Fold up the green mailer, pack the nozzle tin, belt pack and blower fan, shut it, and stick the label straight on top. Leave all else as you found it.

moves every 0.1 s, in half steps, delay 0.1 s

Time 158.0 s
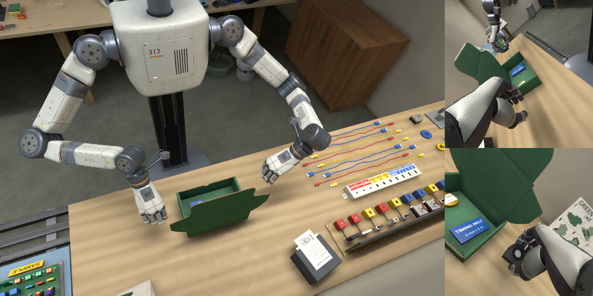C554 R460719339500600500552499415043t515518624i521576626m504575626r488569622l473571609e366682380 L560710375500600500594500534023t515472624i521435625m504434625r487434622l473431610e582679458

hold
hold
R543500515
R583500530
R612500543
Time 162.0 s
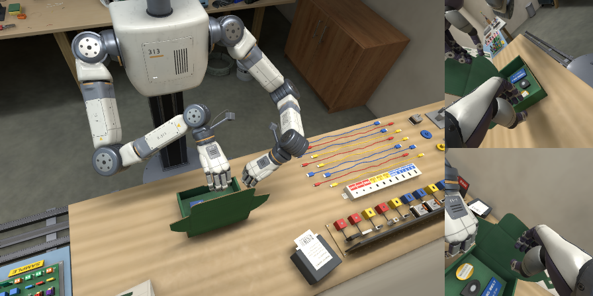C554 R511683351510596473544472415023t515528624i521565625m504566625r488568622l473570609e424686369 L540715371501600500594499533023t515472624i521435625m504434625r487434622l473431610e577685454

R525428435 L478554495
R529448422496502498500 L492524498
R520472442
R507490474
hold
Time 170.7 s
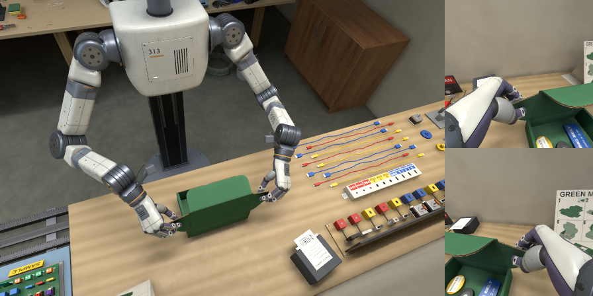C554 R477704324564577508522492403003t515536624i521554626m504554626r487556622l472556610e378698391 L548704349445577467457508590002t515464624i521446625m504447625r487447622l472445610e563699465

R499500517500542500500t501508498i500494498m500498499r500494500l500495499 L490500514500458500500t501484494i499506497m500503498r501503499l500503499
R501500516500542500500t503524490i499487494m500494496r501496498 L490500514500458500500t504469485i499513493m501507496r501505498
R502502518500542500500t506537479i498480490m501489494r502492497 L489500512498458501500t506460476i498519489m501511493r501508497
R502502518500542500500t506540476i497479489m501489494r502491496 L489500512498458501500t506462477m501512493
R503500519500542500500t506539477i497477488m501487494r501492496 L486500511500458500500t506462478i497520490m500513493r501509496l500502500
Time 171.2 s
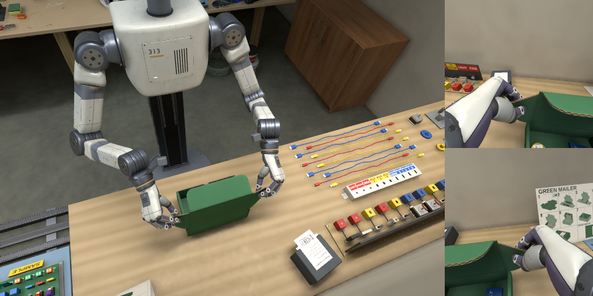C554 R477704327563576487489492401000t515539624i522550625m504552625r487554623l472549609e388707402 L546704352459577450429508570000t515460624i522449625m505447625r487446622l472449609e549707468

R505500518500542500500r501491496e558520532 L484500512501458502500t506463478i497520489r502509496e426524488
R505502518502542499500e541510509 L485500510501458502500e451514490
R507502519502544499500r501492496e530500488 L483502511501458502500e476506489
R510504520500542500500e530496476 L481502507500458500500e492502484
R520504525500542500500e544498479 L469504508500458500500e482502476
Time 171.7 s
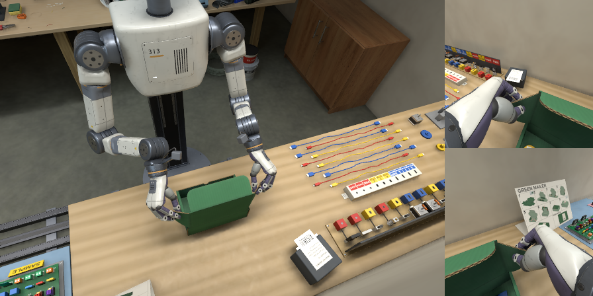C554 R477704331555576466455492411000t515539624i521550625m505552626r487553622l472549609e400711408 L543704354479577439409508542000t515460624i521449625m501448625r487448622l472451609e535712466

R531504530502538499500e563502495 L458504505500462500500e475504468
R541504531502524499500e565502506 L451502498501476502500i498521489r501505498e484500467
R544504524t504530485i498481491m500491495r501497499e550502508 L452502492501490502500t504471486i498518492m503509496r500502499e503496472
R531504519t500511496i499492497m500498499r500502501e528500506 L465502496t500490496i500508497m501502499r500498501e518494484
R515504516503498501500t498499500i500498499m500503501r499506502l500501500e509502506 L476504503t498502500i501502499m499497501r499495501l500499500e519494497
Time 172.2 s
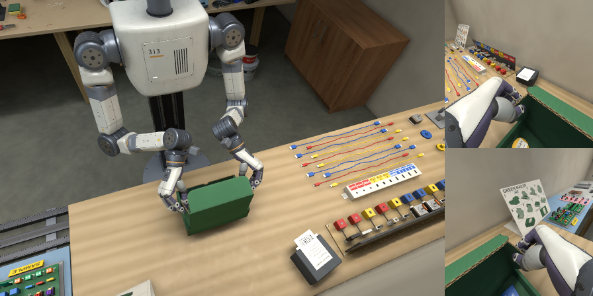C554 R483704337544576452433491426000t518540624i521555627m505549625r488547619l472549609e413711407 L535704355496576436402508516000t518459623i519444626m503450624r488453619l472451609e533712459

R512506516t497496500i500499499m500505501r499507502l500503500 L481506503t497505500i501501499m499496500r500494501l500496500e511498502
R515506512t497499500i500496499m500502501r499503501l500501500 L480506498t496502500i500505498m499498500r500497501l500499500
R518506510502494499500t498498499i500497498m500503500r500503500l500503500 L481506496501506502500t498502500i501504498m499497500r500497501l500497500
R519504507500492500500t498494500i500503498m500507500r500508500l499508500 L480504494501508502500t498506500i501500498m499491500r500495500l499492500
R520506509500492500500t498485499i500509496m500513499r500515500l499516501 L480504494501510502500t498515500i501493498m499488500r499484501l499483500
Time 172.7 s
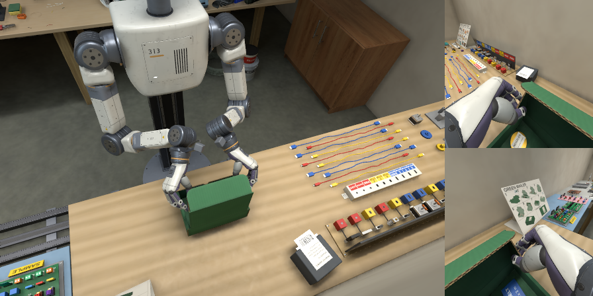C554 R485704340544576452433492426006t517536624i521560628m505553626r487553621l473551609e414711407 L532704356496576435402508516006t517463624i521437627m501447624r488448621l472449609e534712459

R519504507501492502500t498491500i500504497m499507500r500508501l499508500 L480504494t498510501i500500498m501492501r500490501l500491500
R517502508503492501500t499487500i500511497m499513500r500511500l500514500 L481504496502508499500t499513500i499493498m501489501r500489500l500485500
R509500506503490501500t500496501i500506498m499508500 L487502499502510499500t500504500i499497498m501493500r500494500
R472502494502480503500t500486501i500516498m500519500r501515500l500518501 L524502511505522497500t500513500i499486498m501484500r500482500l500481501
R433500481503468508500t500488500i500516498m500516500r501514501l500515501e399492479 L564500526508532495500t500513500i499485498m502483500r500483500l500484500e592476553
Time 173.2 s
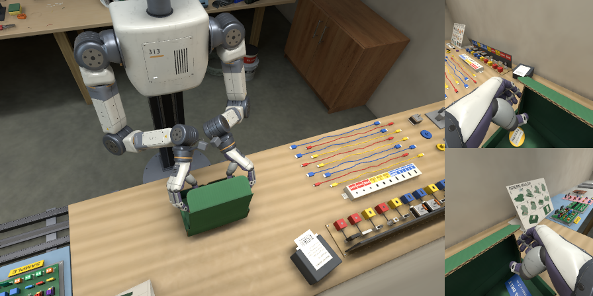C554 R489705342546577456438492422039t515520624i521578624m504571625r487570621l472571609e412711408 L528705356491577437403508523037t515479624i521424624m502430625r487431621l472427609e535711461

R424498477503460512500i500515499r500513500l501511500e381484469 L571498531510540494500i500485499l501489500
R440494484503458512500i500502502l501506499e396478466 L555494524510542494500i500497501r500494500l501495499
R460494490503458512500i500495503l501504499e416474468 L540494518510542494500i501503502
R466492488503458512500t500495500i500496502m500504500r500505500l500506499e422468466 L535490514512542493500t501504500i500502502m500496500r500495500l500496499
R472490489503460512500t500490500i500505501m500509500r500510500l500509497e430464464 L528490511512540493500t500509500i500494501m500491500r500490500l500492498
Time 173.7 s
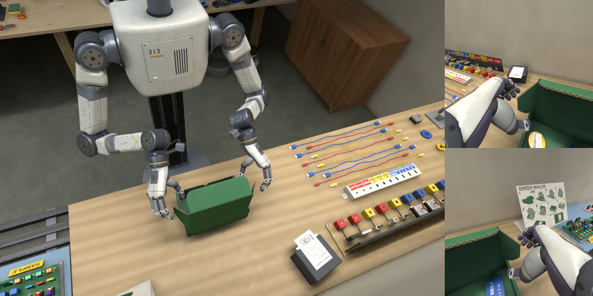C554 R475704338550582472465490407063t515509624i521590624m504585625r487585621l473587609e391708402 L540704362478582447414510551063t515492624i521412625m504414625r487415622l473413609e556704471

R475488490505460511500 L524488508510540494500
R479488492506460513500i500505500 L523488507510540494500t500506500
R480486491506458513500 L522486505510542494500
R483486492503458512500 L519486504512542493500
R482486490503460512500 L519486504510540494500
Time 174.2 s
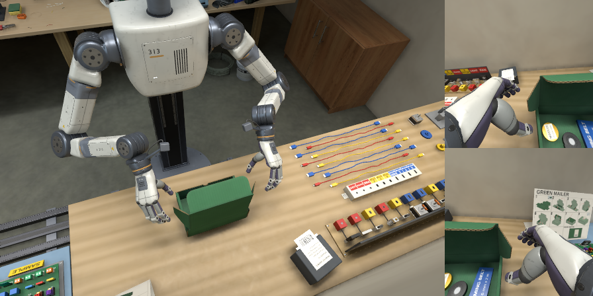C554 R469702337547588493500492400080t515499624i521594625m504594625r487595621l473592608e376698392 L546702364468588465438508578079t515501624i521406626m504406625r487405622l473405607e573691474

R483486492503460512500 L517486504510540494500
R483486492504458510500 L517486504510542494500
R485486491503458508500 L517486504507542493500
R485486491500458507500 L518486503504542495500
R487486491499458506500 L515486502501542494500
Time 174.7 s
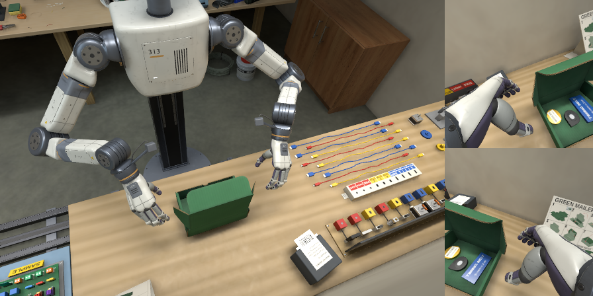C554 R465698336538592510535495406080t515499624i521594625m504594625r487595621l473592608e366687384 L550698366464592484469504595080t515501624i521406626m504406625r487405622l473405607e584678473

R487486491497458502500 L514486500498542497500
R492486491493458497500 L513486499493542497500
R492486491490460492500 L512486497488542500500
R495486489488462489500 L508486495484538501500
R498486489486464485500 L507488493479536504500
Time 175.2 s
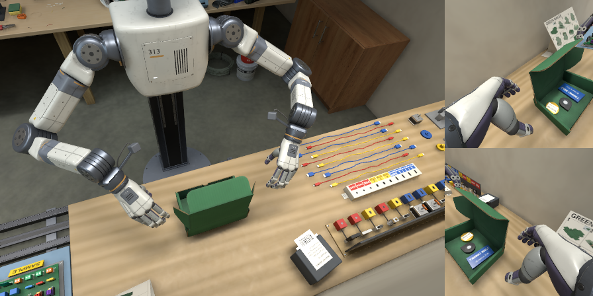C554 R462694333533593518568490427080t515499624i521594625m504594625r487595621l473592608e360678380 L554695366463593494508509599080t515501624i521406626m504406625r487405622l473405607e588672472

R501488490484466479500 L506488491475534506500
R504490491485468476500 L505490490474532507500
R507492489484468475500 L500490486472532508500
R514492489484468475500 L495494484472532508500
R524498489485468476500 L488498477472532508500
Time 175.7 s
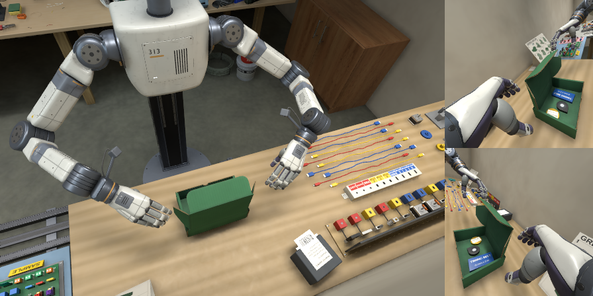C554 R463691331543589517581471449080t515499624i521594625m504594625r487595621l473592608e360679382 L555692364456589487531528591080t515501624i521406626m504406625r487405622l473405607e586675470

R534500490484468475500 L480500472472532508500
R547504492482468476500 L468504464472532508500
R557508493482468476500 L462506458472532508500
R562508494483468477500 L455510455472532508500
R561508495485470476500 L459508457475530509500
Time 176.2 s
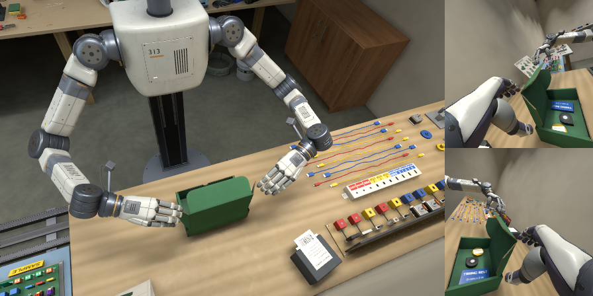C554 R474692329557580519582447480080t515499624i521594625m504594625r487595621l473592608e375688379 L547692355444581480552553567080t515501624i521406626m504406625r487405622l473405607e576685455

R540504496490482485500 L473506472483520506500
L488502489
R501500502497500499500
R498500504 L499498503
hold
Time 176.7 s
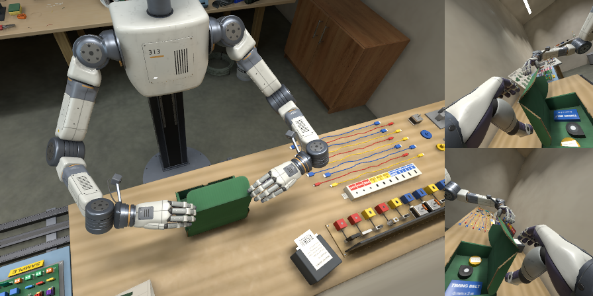C554 R481692328561576521579439492080t515499624i521594625m504594625r487595621l473592608e382690377 L542692350439576478557561555080t515501624i521406626m504406625r487405622l473405607e573687449

hold
hold
R507502500506498501500 L487504499506498501500
R517506504509498504500 L472506501509498504500
R530506521 L454508503
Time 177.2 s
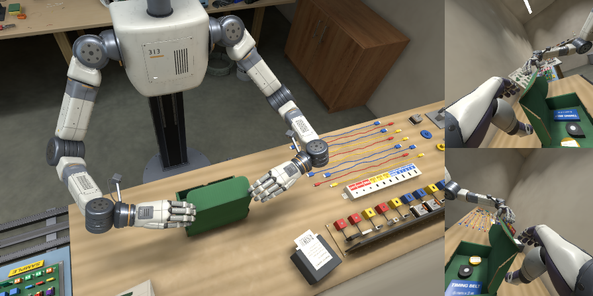C554 R481692328561576522579439492080t515499624i521594625m504594625r487595621l473592608e382690377 L542693350439576479557560556080t515501624i521406626m504406625r487405622l473405607e573687449

R535506537504500502500 L447506505
R539502539 L447502503
R536502534499500498500 L455500500499500498500
R520508535487500494500t501501501 L467508511487500494500
R499518543473500491500 L477518531473500491500t501498501
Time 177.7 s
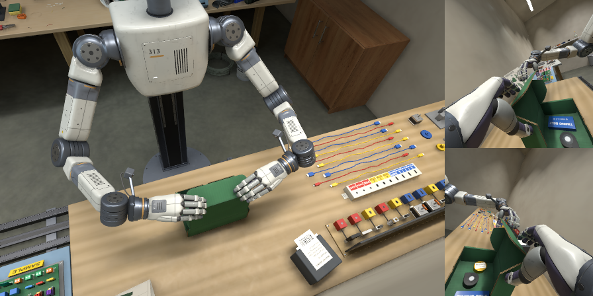C554 R489693335560576525580441490081t514498624i521594625m504594625r487595621l473592608e385692378 L530694351438577481556559558081t514502624i521406626m504406625r487405622l473405607e570690450

R483522548464500487500 L482522547465500489500t501497501
R482522549463500486500t501502500 L482524549464500487500
R484528546464500485500t501502500 L482528547463500486500
R486532542464500485500t501504501i500497501m500499500r500494500l499498501 L483532541463500486500t501496500i500503500m500502500r500506500l500504502
R487532539464500487500t501507501i500495501m500498500 L484532538464500487500t500494501i500505501
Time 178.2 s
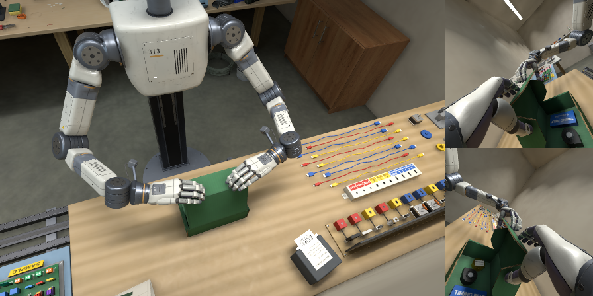C554 R487698345567574504574433508081t515499624i521595625m504594625r487595621l473592608e379698391 L526699360446574460562567541081t515501625i521404625m504406625r487405622l473405607e566697465

R486532537466500488500t500506501 L487534539468500490500
R481532526487500494500i500495500m500498500r500498500e478506540 L497532533486500497500t500494500i500505500m500503500r500503500l500502501
R476530515508500502500i500495500e476496518 L508532528508500502500i500505500
R469530510523500509500t501503500m500497500r500499500e472488508 L517532527523500507500t501497500e519484523
R464536514525500510500m500497500r500499500e473490513 L520536532526500507500t501499500i500502500
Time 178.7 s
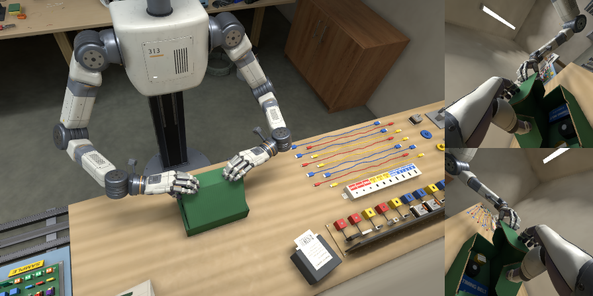C554 R482706353572569493569430518075t514504625i521591626m504596625r487589621l472590609e372701403 L524706369450570449566569530073t514495625i521408625m504404625r487412622l473410609e561700478

R471538518525500510500t501501500i500499500 L513538532527500509500t501501500m500506500
R481532522524500511500t500492499i500507500m500501500r500508500l500507497 L502536529524500508500t500507500i500495500m500502501r500493500l500494498
R490498514517506515500m499501500 L496524517518500505500i500495500m500502501
R492464503509512522500r500507500 L499512506i500497500
R500452500505518527500 Lt500501499m499504500
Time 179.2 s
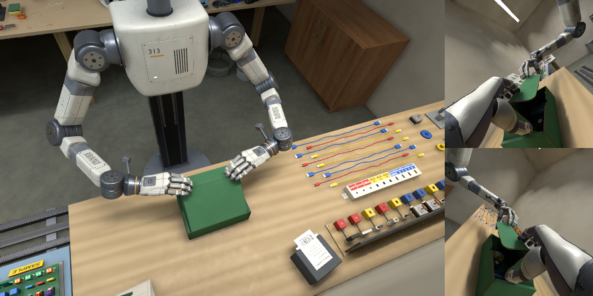C554 R476710358564576504576435505082t515499625i521596626m504596625r487595622l473594607e365697403 L526713376445574461561567542081t515500625i521406626m505403625r487406622l473406607e563698482

R508464502503520531500
R515474505503524531500 Lm499505500
R518478505503524531500
R518480505503526531500 Lm499506500
R521482503505528530500t500501500i500501500r500499500l499502499
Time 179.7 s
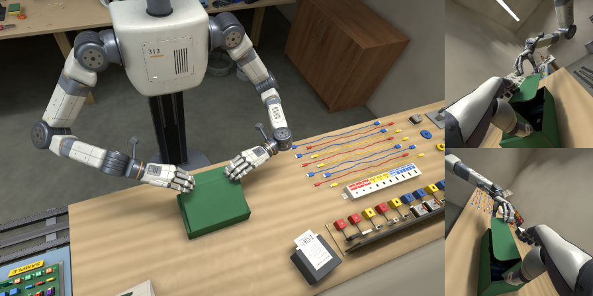C554 R478703359543590497590457488084t515498624i521596626m504596625r487596622l473595607e366693394 L525713376445574461561567542080t515500624i521406626m504403625r487405622l473405607e563698482

R524486504505532527500t500506501i500498500m500498500 Lm499506501
R528488503506532525500t500501500i500501500m501500500 Lm499506501
R532490506507534522500i500499500m500499500 Lm499507501
R534492505506536517500
R536496505506538513500
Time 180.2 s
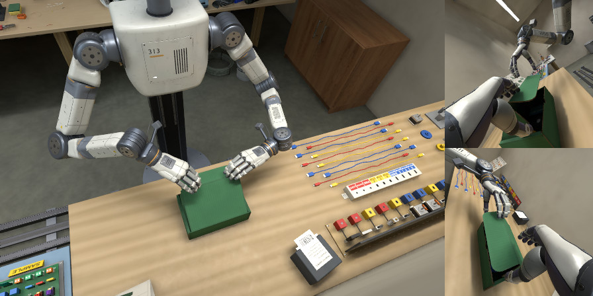C554 R482700360523597493591476465081t515500625i521597626m504596625r487596622l473594607e379698389 L525713376445574461562567542080t515500624i521406626m504404625r487405622l473405607e563698482

R538498504506540510500
R538500504508540509500 Lm499507500
R539500506508538509500
R539500506505538508500
R539500506505538508500e580500492
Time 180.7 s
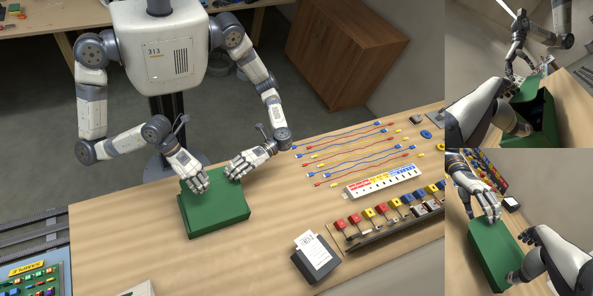C554 R492700361511599494574488433082t515499624i521595626m504595625r487596622l473594607e404704389 L525713376445574462562567542079t515500624i521406626m504405625r487405622l473405607e563698482

R539500506505538508500e572488478
R538504504506538510500e565478468
R534524502512532511500e551474468 Lm499507500
R527544502516526514500e532474468
R516538499514514510500e513484480
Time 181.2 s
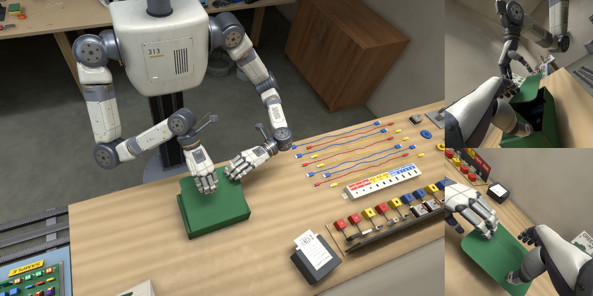C554 R500702363501600499551499414082t515499624i521595626m504595625r487596622l473594607e418699383 L525713376445574462562567542079t515500624i521406626m504406625r487405622l473405607e563698482

hold
Lm499506500
hold
hold
R504528491507500503500i500499500l499502499e488490484 Lt500511499i500493500m499493501r500489500l499492496
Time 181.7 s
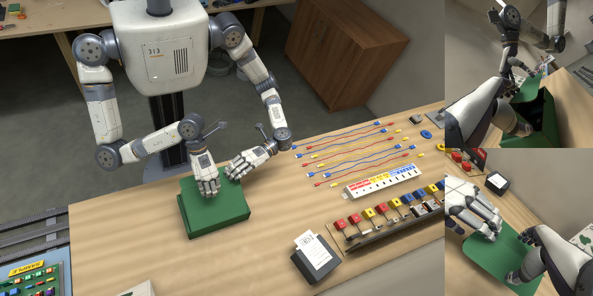C554 R502706363498600504547504412082t515499624i521595626m504595625r487596622l473594607e419698382 L525713376445574462562567542079t515500624i521406626m503406625r487405622l473405607e563698482

R506552484510498505500e479482471 L503500498i500492500m499491501
R505546482e481484474 L503478493m499489500
R502520492 L505456485505500497500i500496499m500492499l499495497
Rt500502500 L517458456513502487500i500497499m501496499
Ri500499500 L530480424524506478500
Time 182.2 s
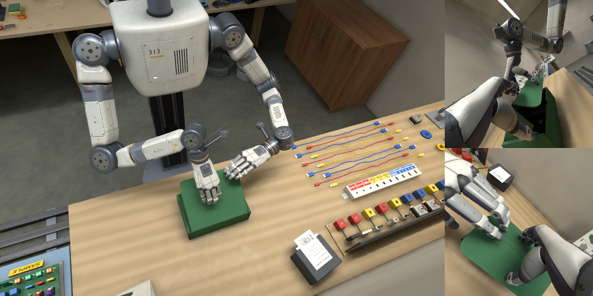C554 R502713361496600508547509412083t515497624i521595626m504595625r487596622l473593608e416695377 L526708374447576463563565543096t515511623i521397625m503394626r487395622l473399604e567695478

L537502398530508472500m501501500
L535516390531508471500
Rt500502501i500498500m501499500 L527534393530510472500
Ri500498500 L519550396526510474500
Rt500503501m500499500 L513566404521512477500
